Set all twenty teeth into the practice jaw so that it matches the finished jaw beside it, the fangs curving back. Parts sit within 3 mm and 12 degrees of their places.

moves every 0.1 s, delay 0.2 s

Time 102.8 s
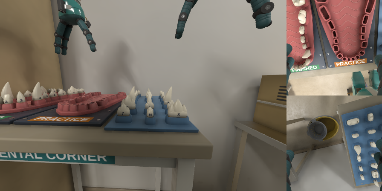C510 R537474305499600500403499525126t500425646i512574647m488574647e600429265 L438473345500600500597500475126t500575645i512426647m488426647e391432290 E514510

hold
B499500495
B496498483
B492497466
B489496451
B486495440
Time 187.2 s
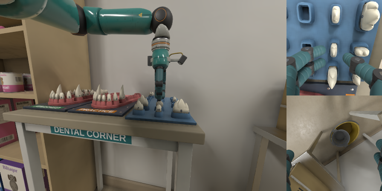C508 R573471273500600501430499571126t500425646i512574647m488574647e606426206 L514509333500600501480501402027t500522646i512478647m488479647e440444342 E546508

L501511500t500494500i500506500m500506500
L500508499t500494500i500506500m500506500
L500504500t500494500i500506500m500506500
L500502500i500506500m500506500
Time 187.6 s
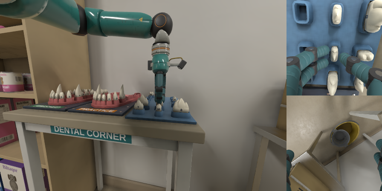C508 R573471273500600501430499571126t500425646i512574647m488574647e606426206 L514512333500600501480501402015t500516646i512484647m488483647e441444343 E546508

Lt500496498i500503499m500502499
Li500503498m500502498
L499501500
L500498500
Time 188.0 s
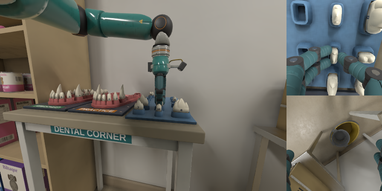C508 R573471273500600501430499571126t500425646i512574647m488574647e606426206 L514514333500600501480501402007t500513647i512488648m488488648e441444343 E546508

L500492500
L500483500
L497475502500498500500
L490468506500492500500
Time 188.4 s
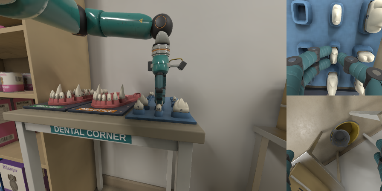C508 R573471273500600501430499571126t500425646i512574647m488574647e606426206 L514513333500600501480501402008t500512646i512488647m488487646e441444343 E546508

L482462512500486500500
L471461518500477500500
L461464524500469501500
L454472528499465501500
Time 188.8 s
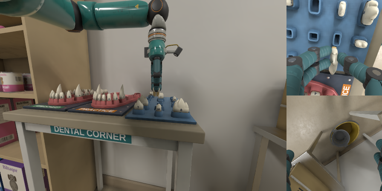C508 R573471273500600501430499571126t500425646i512574647m488574647e606426206 L510499336500600501491501400008t500512646i512488647m488487646e435441340 E546508

L452480529500463500500
L452491529500462500500
L451500530500462501500
L451510530500462501500
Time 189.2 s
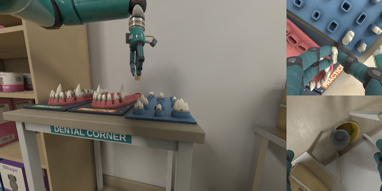C508 R573471273500600501430499571126t500425646i512574647m488574647e606426206 L492487347501600500540500408008t500512646i512488647m488487646e419443334 E546508

L451519530500462501500
L453527529500463501500e476510482
L456531527501466501500e480510484
L465529521501473500500
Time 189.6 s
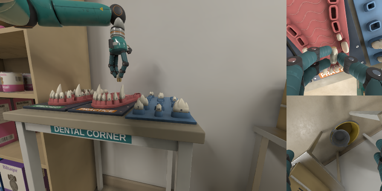C508 R573471273500600501430499571126t500425646i512574647m488574647e606426206 L470490360500600500584500446008t500512646i512488647m488487646e406446325 E546508

L474524515500481500500
L486516509501489500500
L494510504501495501500
L499505501
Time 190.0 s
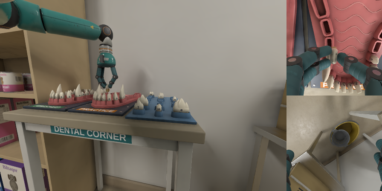C508 R573471273500600501430499571126t500425646i512574647m488574647e606426206 L455503369500600499599500484008t500512646i512488647m488487646e400449319 E546508

hold
hold
hold
L501501499
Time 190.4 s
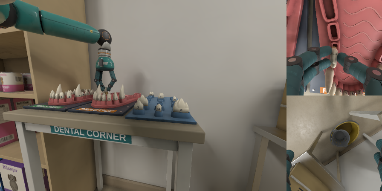C508 R573471273500600501430499571126t500425646i512574647m488574647e606426206 L453506370499600500599501489008t500512646i512488647m488487646e399449319 E546508

L501502499499500499500
L501505500
L500507500
L500508500
L500509500
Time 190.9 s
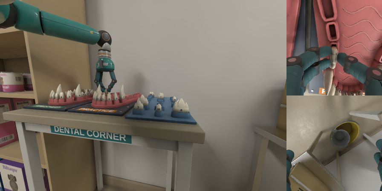C508 R573471273500600501430499571126t500425646i512574647m488574647e606426206 L453507370500600499599500489008t500512646i512488647m488487646e399449319 E546508

L500508500
L500506500
hold
hold
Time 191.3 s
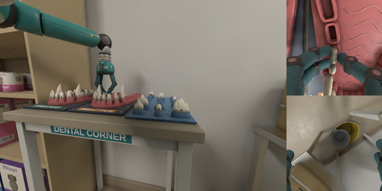C508 R573471273500600501430499571126t500425646i512574647m488574647e606426206 L453510370500600499599500489008t500512646i512488647m488487646e399449319 E546508

hold
L500501499t500498499i500502499m500501500
L500502499t500501500i500501500m500501500
Lt500502500i500498500m500498500
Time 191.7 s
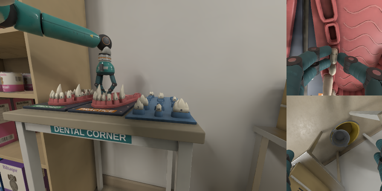C508 R573471273500600501430499571126t500425646i512574647m488574647e606426206 L453511370500600499599500489008t500512646i512488647m488487646e399449319 E546508

L500501500t500503500i500497500m500497500
L500498500t500504500i500496500m500495500
L501493500t500508500i500492500m500492500
L502487499500501500500m500494500
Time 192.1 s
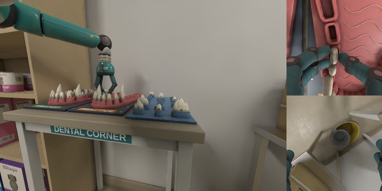C508 R573471273500600501430499571126t500425646i512574647m488574647e606426206 L453511370500600499599500489012t500515646i512486647m488485646e399449319 E546508

L504481498500503500500
L513473494500508500500i500498500
L524468488500514500500
L537469481500522500500
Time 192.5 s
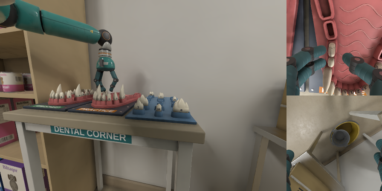C508 R573471273500600501430499571126t500425646i512574647m488574647e606426206 L455505369500600499599500485026t500522646i512479647m488479647e399448319 E546508

L546472476500529500500
L552478473500533500500
L554485472500533500500
L554493471500534500500
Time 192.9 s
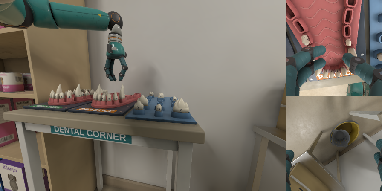C508 R573471273500600501430499571126t500425646i512574647m488574647e606426206 L472492360500600500587500451027t500522646i512479647m488479647e406446325 E546508

L554500471500534500500e537489520
L554509471499534499500
L554516471500534499500
L553527472500533500500
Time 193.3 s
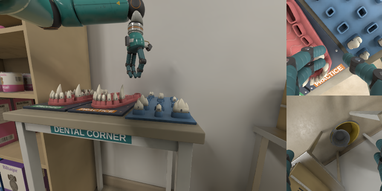C508 R573471273500600501430499571126t500425646i512574647m488574647e606426206 L495489348499600501552501415027t500522646i512479647m488479647e421443334 E546508

L552532473500532499500e550499514
L548532474499530499500e549501511
L541526478500526499500e544504508
L529519484500519499500e531505505
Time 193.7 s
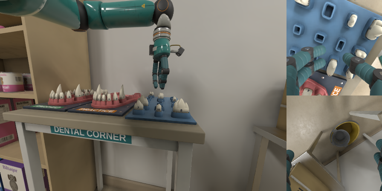C508 R573471273500600501430499571126t500425646i512574647m488574647e606426206 L515500337499600500511501401027t500522646i512479647m488479647e441441342 E546508

L518513490500511499500e521504502
L508505496500505499500
hold
hold
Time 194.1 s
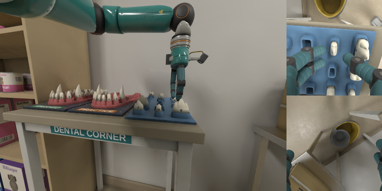C508 R573471273500600501430499571126t500425646i512574647m488574647e606426206 L529509330500600500480500402027t500522646i512479647m488479647e456442344 E546508

hold
L500505500t500495500i500505500m500504500
L501510501t500494500i500506500m500505500
L501512501t500494500i500506500
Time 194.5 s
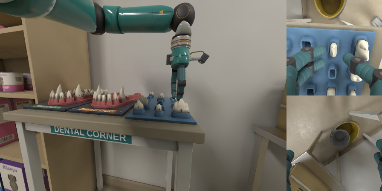C508 R573471273500600501430499571126t500425646i512574647m488574647e606426206 L529509330500600501480501402026t500522646i512479647m488479647e457442344 E546508

L500511500t500494500i500506500m500505500
L499508500t500494500i500506500m500505500
L500505500t500494500i500506500m500505500
Lt500494500i500506500m500505500
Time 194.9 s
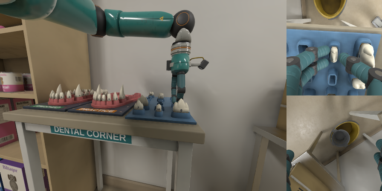C508 R573471273500600501430499571126t500425646i512574647m488574647e606426206 L530514330500600500480501402013t500515646i512486647m488484647e457444345 E546508

L500501500t500498499i500502499m500501500
Lt500496498i500504498m500503499
L500501500
L500497500m500502499
L500491500
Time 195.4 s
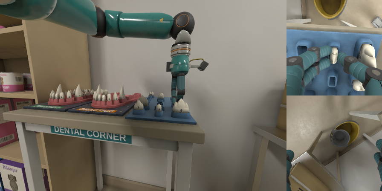C508 R573471273500600501430499571126t500425646i512574647m488574647e606426206 L530514330500600501480501402008t500512646i512488647m488487647e457445345 E546508

L499482501500499500500
L496477503500496500500
L487480509500489500500
L477486516500481501500
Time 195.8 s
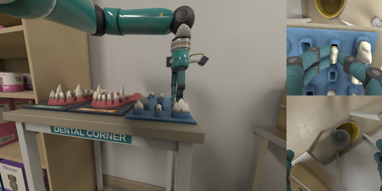C508 R573471273500600501430499571126t500425646i512574647m488574647e606426206 L529509330500600501481501402008t500512646i512488647m488487647e457444344 E546508

L465493524500471500500
L455498531500462500500e453499491
L450500534500458501500
L449499535500457501500
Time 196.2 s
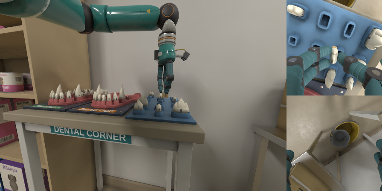C508 R573471273500600501430499571126t500425646i512574647m488574647e606426206 L517504338500600501516501401008t500512646i512488647m488487647e446442343 E546508

L449500536500457500500
L449500535500458500500
L453500532500461501500
L460501528500466501500
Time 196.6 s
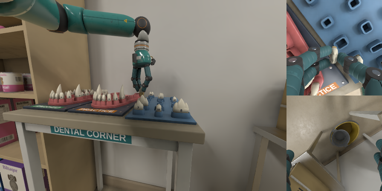C508 R573471273500600501430499571126t500425646i512574647m488574647e606426206 L498504352500600500566500425008t500512646i512488647m488487647e425444337 E546508

L472503520501476501500
L483505512501486501500
L492504505500493500500
L498501502500498500500
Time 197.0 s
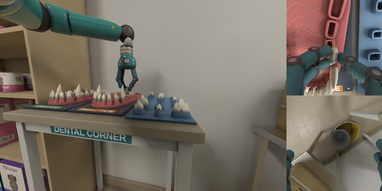C508 R573471273500600501430499571126t500425646i512574647m488574647e606426206 L480505364499600500595501468008t500512646i512488647m488487647e414446331 E546508

L500500500
hold
hold
L501501500499499500500
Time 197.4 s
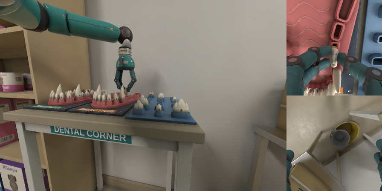C508 R573471273500600501430499571126t500425646i512574647m488574647e606426206 L479506365499600500596501471008t500512646i512488647m488487647e413446331 E546508

L501503500
L500505500
L500507499
L500508499
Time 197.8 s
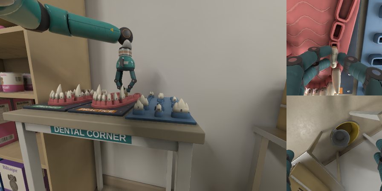C508 R573471273500600501430499571126t500425646i512574647m488574647e606426206 L479506365499600499596500472008t500512646i512488647m488487647e413446331 E546508

L500509500
L500508500
L500506500
L500503500
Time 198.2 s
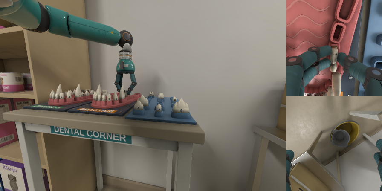C508 R573471273500600501430499571126t500425646i512574647m488574647e606426206 L479510364499600499596500472008t500512646i512488647m488487647e413446331 E546508

hold
hold
L500501500t500498499i500502499m500501499
L500502500t500501500i500501500m500500501
Lt500502500i500498500m500498500
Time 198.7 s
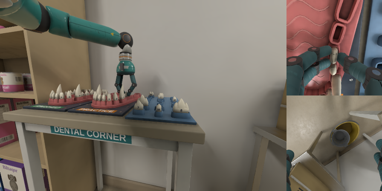C508 R573471273500600501430499571126t500425646i512574647m488574647e606426206 L479511365499600499596500472008t500512646i512488647m488487647e413446331 E546508

Lt500503500i500497500m500497500
L500498500t500504500i500496500m500496500
L500493500t500508500i500492500m500492500
L500486500t500509500i500492500
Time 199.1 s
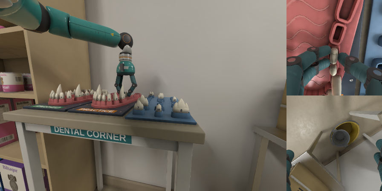C508 R573471273500600501430499571126t500425646i512574647m488574647e606426206 L479511365499600499596500472011t500514646i512486647m488486647e413447331 E546508

L500480499t500506500
L502473495500505500500
L505469489500512500500
L510469478500523500500
